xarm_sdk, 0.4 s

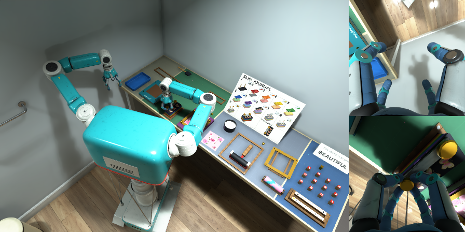R 440 -31 67, 0 0 -100, -45 -89 0, 21, tips 0 -17 123, 17 0 122, 0 17 122, -17 0 122. L 404 344 208, -1 0 -100, -100 0 1, 93, tips 0 53 123, 53 0 124, 0 -53 123, -54 0 123. Base. Camera -486 -414 1194, 60 21 -77, 33 -94 -1
right.set_servo_cartesian([440.0, -30.9, 66.6, -179.8, -0.2, -26.5])
right.set_gripper_position(142)
right.move_thumb(0.0, -17.2, 122.6)
right.move_index(16.9, 0.0, 122.4)
right.move_middle(0.0, 17.2, 122.4)
right.move_ring(-17.5, 0.0, 122.1)
left.set_servo_cartesian([404.5, 343.5, 208.0, 179.6, 0.1, -90.0])
left.set_gripper_position(627)
left.move_thumb(0.0, 53.3, 123.1)
left.move_index(53.3, 0.0, 123.5)
left.move_middle(0.0, -53.2, 123.3)
left.move_ring(-53.7, 0.0, 123.5)
base.move(0.0, 0.0, 0.0)

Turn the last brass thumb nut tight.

right.set_servo_cartesian([439.9, -30.3, 66.4, -179.7, -0.1, -24.7])
right.set_gripper_position(16)
right.move_thumb(0.0, 1.4, 112.7)
right.move_index(-9.2, 0.0, 106.9)
right.move_middle(0.0, -8.6, 107.2)
right.move_ring(7.1, 0.0, 107.7)
left.set_servo_cartesian([404.1, 343.5, 208.2, 179.7, 0.1, -90.0])
left.set_gripper_position(626)
left.move_thumb(0.0, 53.8, 123.2)
left.move_index(53.8, 0.0, 123.5)
left.move_middle(0.0, -52.9, 123.3)
